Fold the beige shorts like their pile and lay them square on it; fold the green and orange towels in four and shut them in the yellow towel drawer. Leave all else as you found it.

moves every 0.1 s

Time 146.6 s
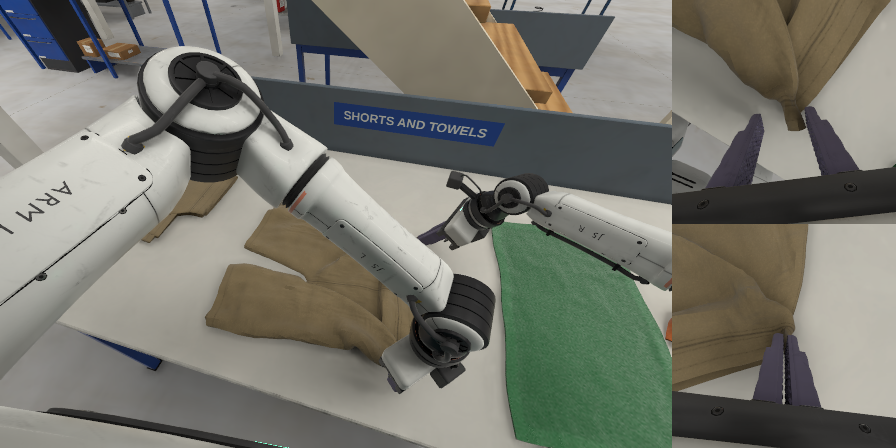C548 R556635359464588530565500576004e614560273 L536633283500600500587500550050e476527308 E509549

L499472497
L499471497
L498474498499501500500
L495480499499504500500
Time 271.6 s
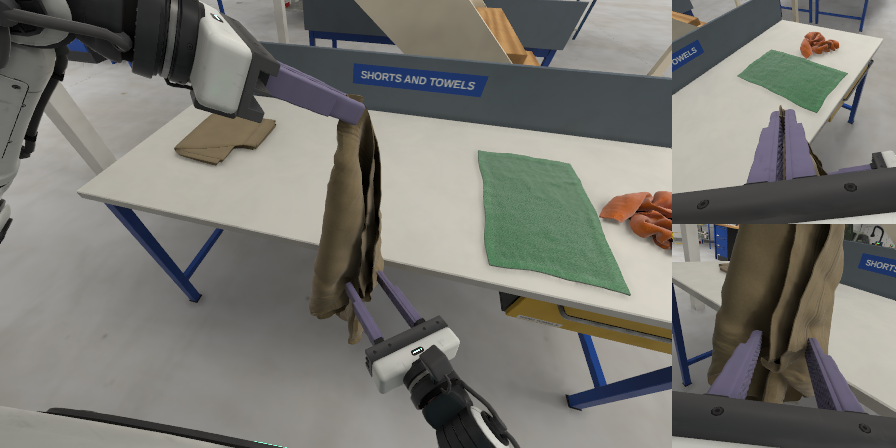C548 R517612318461521590592500540049e590604200 L510537333577550538545500410004e400552299 E509549

R500500502500502500490e504500506
R500500502500503500490e498501503
R500500502500502500500e501501505
Re509499509
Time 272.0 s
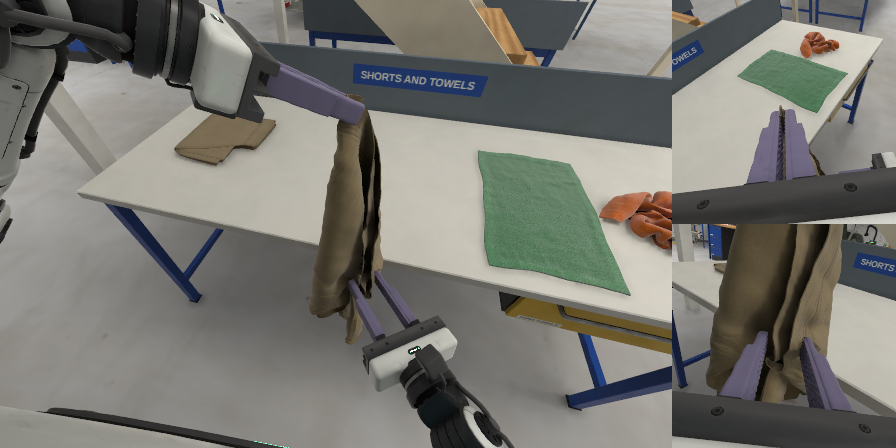C548 R517613319463521591593500537039e591604202 L510537333577550538545500410004e400552299 E509549

R501500500500501500493e511498511
R501500500500502500500e505500507
R501499501500503500490e499502503
R500499501500503500500e498501503
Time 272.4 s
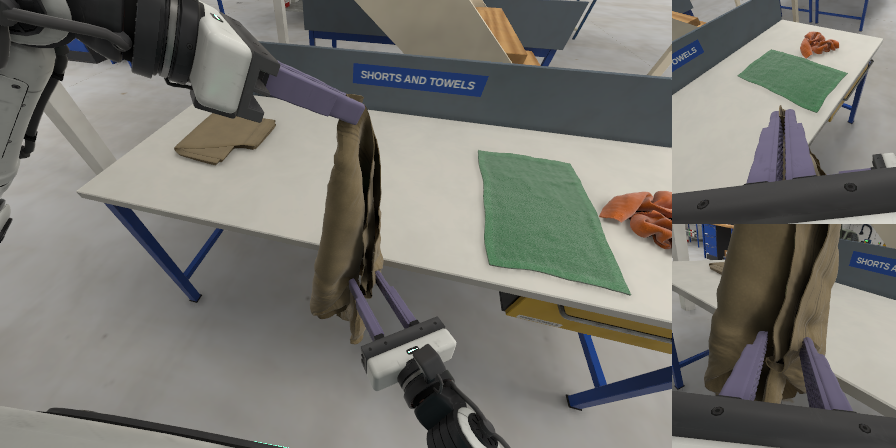C548 R517612319466521592594500535039e594604205 L510537333577550538545500410004e400552299 E509549

R500499501e500500503
R500500501500501500495e500500502
Re500500501
hold
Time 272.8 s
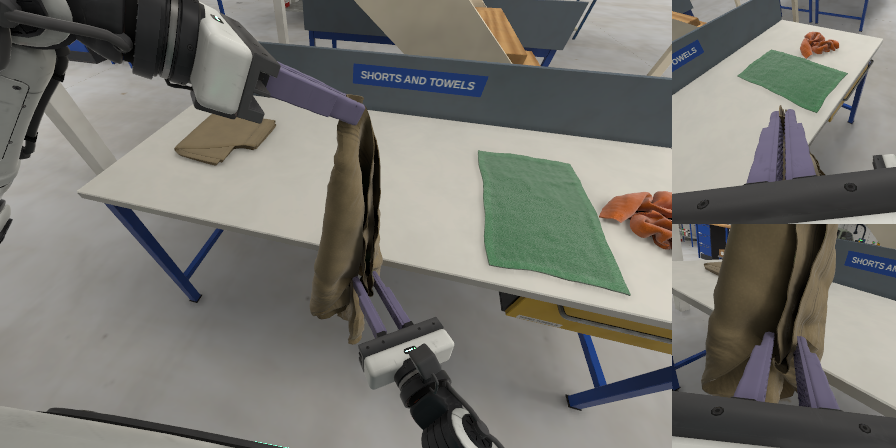C548 R517613320468521592594500533025e593604206 L510538333577550538545500410004e400552299 E509549

R500500500500500500490
R500500500500500500490
hold
hold
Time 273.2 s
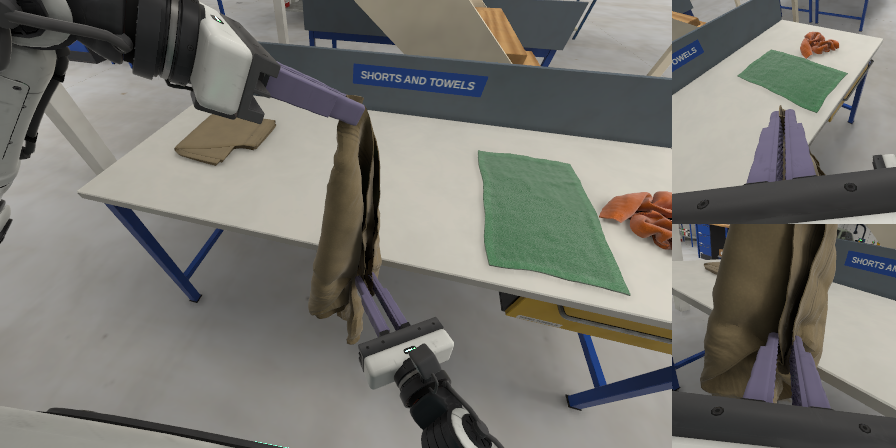C548 R517613320468521592594500533015e593604206 L510538333577550538545500410004e400552299 E509549

R500500499500500500494
hold
R500500500
R500500500500500500504
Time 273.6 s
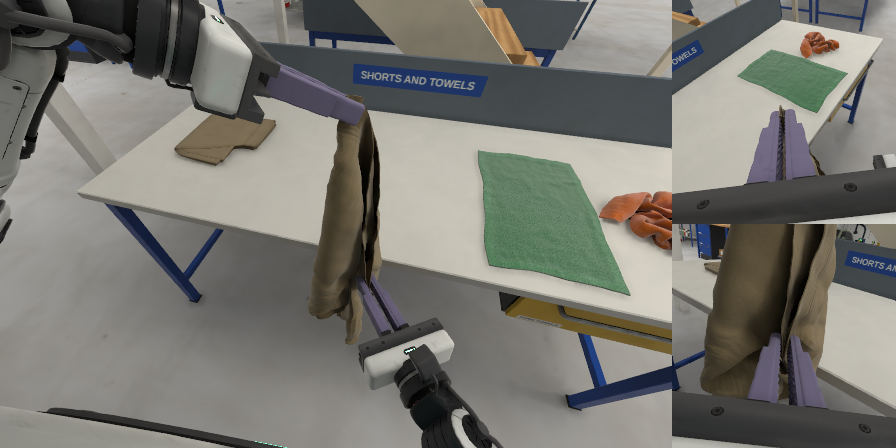C548 R517613320468521592594500533007e593604206 L510538333577550538545500410004e400552299 E509549

hold
hold
R500500500500500500495
hold
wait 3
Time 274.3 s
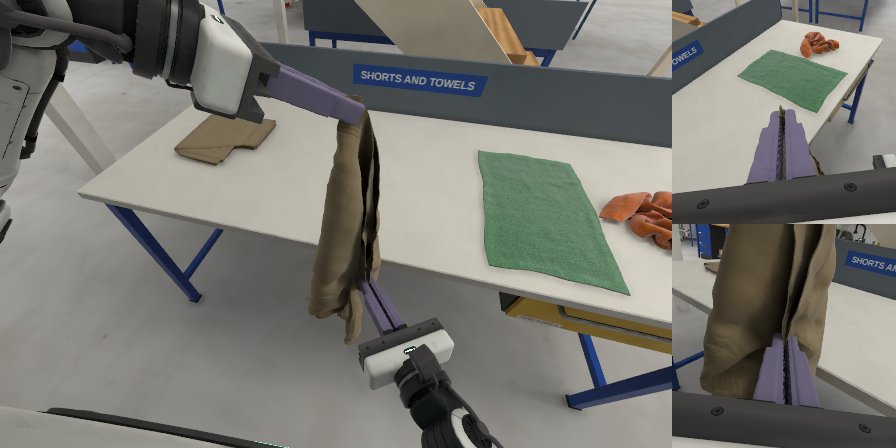C548 R517613320468521592594500533004e593604206 L510538333577550538545500410004e400552299 E509549

hold
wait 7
Re512498512
Re522494525
Re525492530
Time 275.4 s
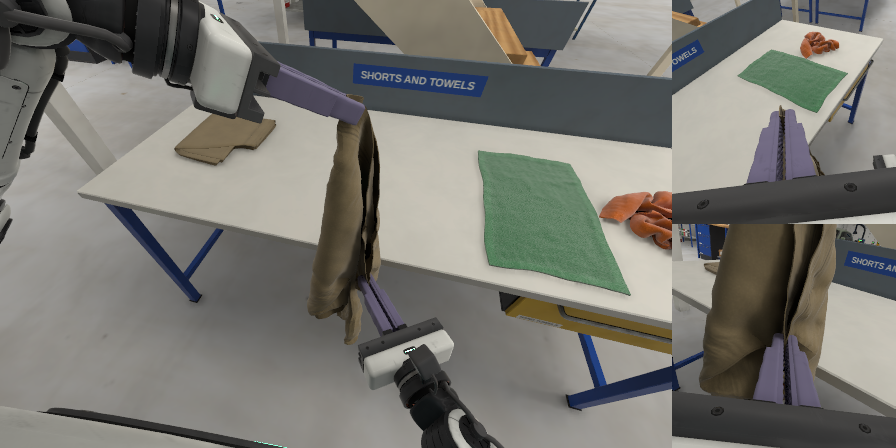C548 R517613320468521592594500533004e598603211 L510537333577550539545500410004e400552299 E509549

Re523490530
Re521489531
Re519488532
Re516488532
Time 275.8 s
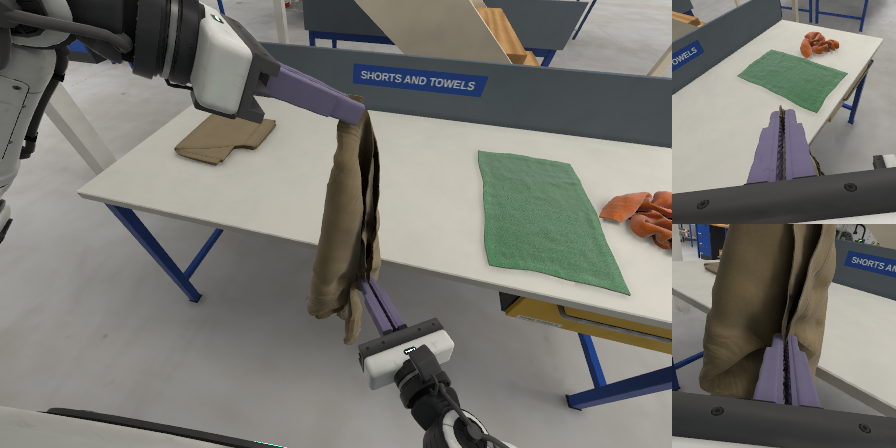C548 R517613320468521592594500533004e606598225 L510537333577550538545500410004e400552299 E509549

Re514487532
Re512485532
Re510484532
Re508484532
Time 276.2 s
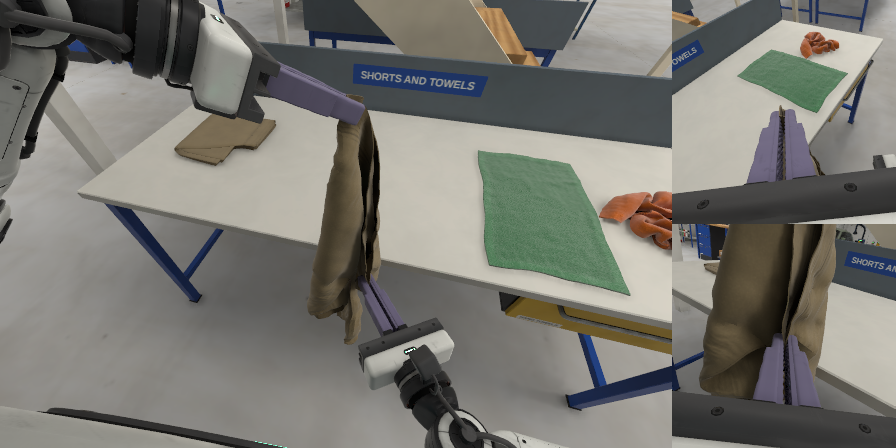C548 R517613320468521592594500533004e611592239 L510538333577550538545500410004e400552299 E509549

Re506484532
Re503483532
Re501482532
Re499481532
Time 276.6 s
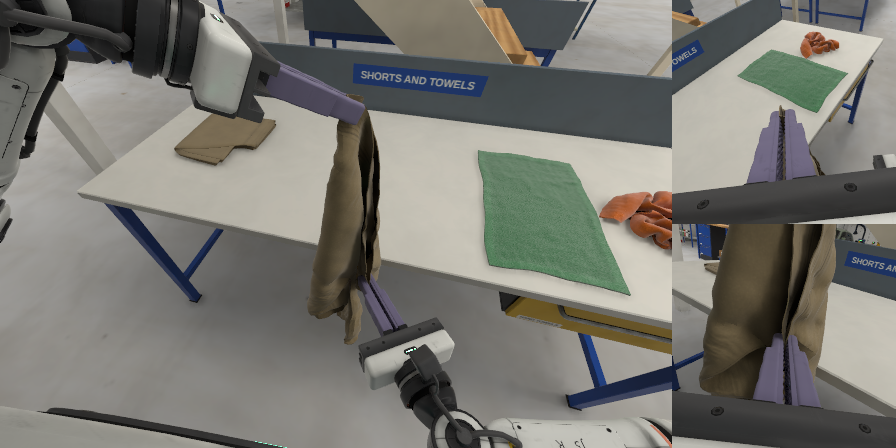C548 R517613320468521592594500533004e613585252 L510537333577550539545500410004e400552299 E509549

Re497480532
Re494479532
Re492479532
R501498501499499500500e495477527 L499498501
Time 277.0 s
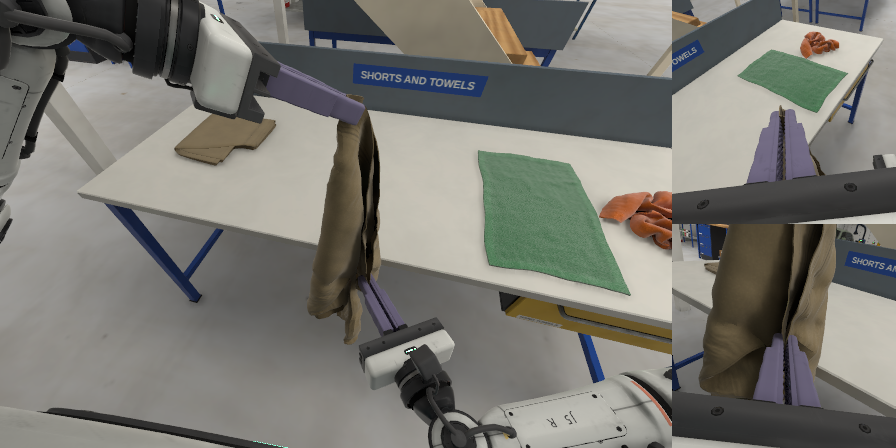C548 R517612320467521592594500533004e610576266 L510537333577550538545500410004e400552299 E509549

R506492503498495498500e510470514 L496493504
R510487505497491497500e524464502 L494488507500501499500
R512484505496489497500 L493486508501502499500
R512483505495489497500 L492486508501502499500
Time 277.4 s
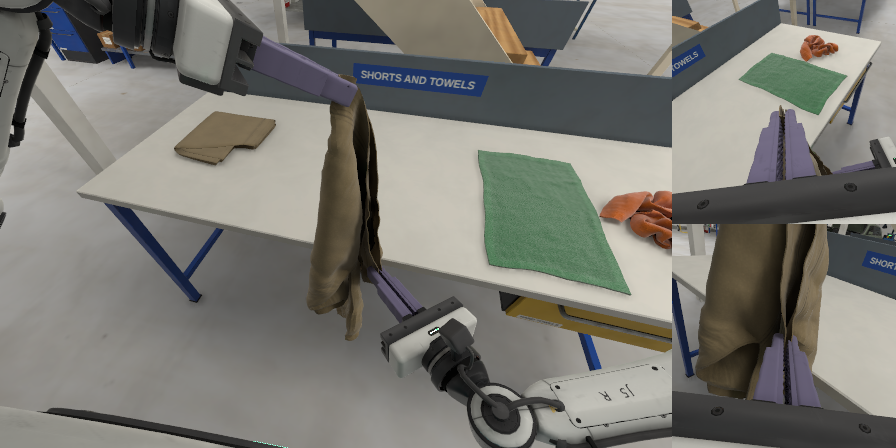C548 R521606322457527586589498545004e618561269 L507532335579549537543500410004e400550299 E509549

R512482506495489496500 L491487508
R513481506495488496500 L490486508500501499500
R515479505495487497500e524451477 L490486509500502499500
R516477505495487497500e520452475 L489486509501502499500
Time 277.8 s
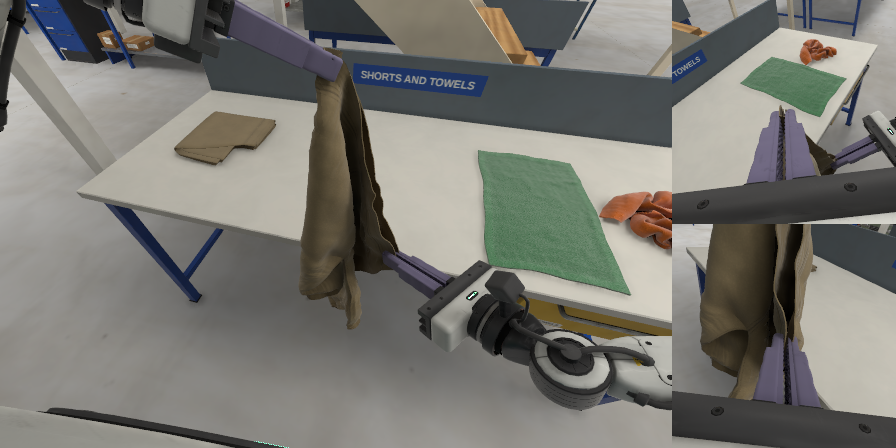C548 R528598324444536575579498561004e629542261 L503527339580549535540499408004e399549299 E509549

R517476506495487496500 L487486509501502499500
R518474506495486495500 L486487508500502499500
R519471505494485495500 L486488508500502499500
R519468505494485496500 L485488508501502499500
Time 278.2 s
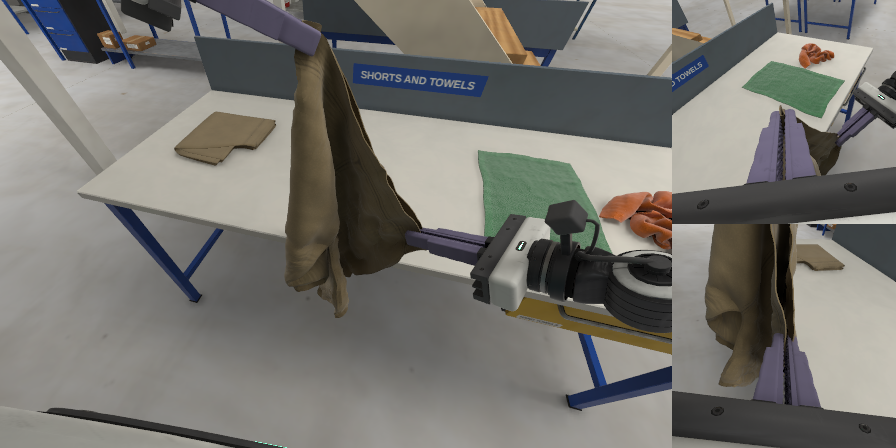C548 R536586327433545558565498576004e635523249 L497522343582548532537499407004e398547299 E509549

R518464505495488496500e496458484 L485490507501502499500
R519463504496491496500 L485491506500502499500
R520464503496494495500e499481482 L485492504500503499500
R519461503497495496500e502491483 L485493503501503499500
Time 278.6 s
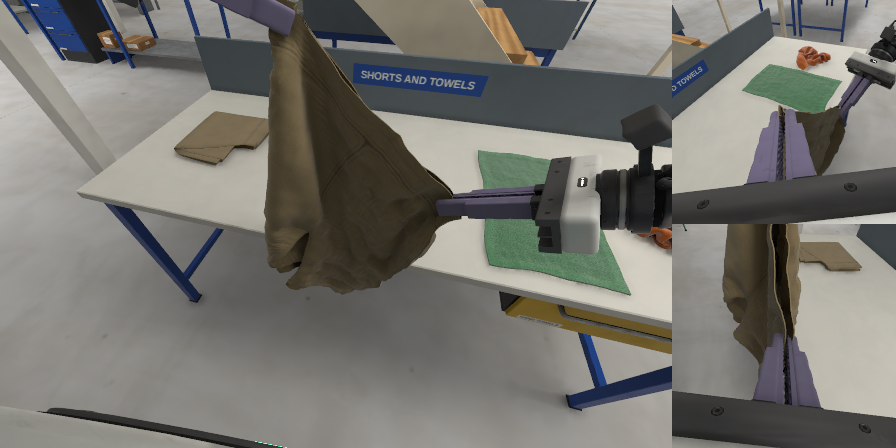C548 R544570329429553547555500584004e634509241 L490518345584546529533500406004e396546298 E509549

R518459503497497496500e503497485 L486494502501502499500
R516458502498498496500e503502488 L487495501500502499500
R514458501498498496500e503504492 L489496500500503499500
R513459501498498497500e501502498 L490496499500503499500
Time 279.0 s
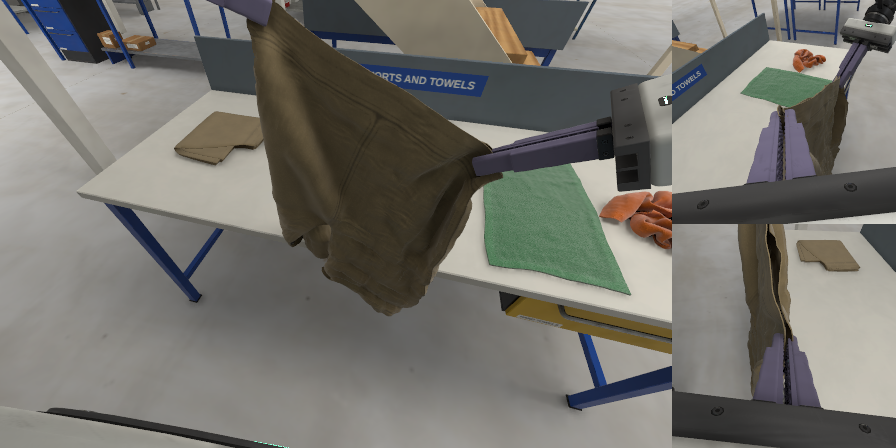C548 R551552330431559542552499585004e635509236 L485516345585545526530500404004e395546296 E509549

R511460500498499497500e500500501 L491497498500503500500
R510461500498499497500e498496503 L492497497500502500500
R508463499498499497500e495489504 L494495496501502499500
R506464499498498497500e493485504 L495495496501502499500
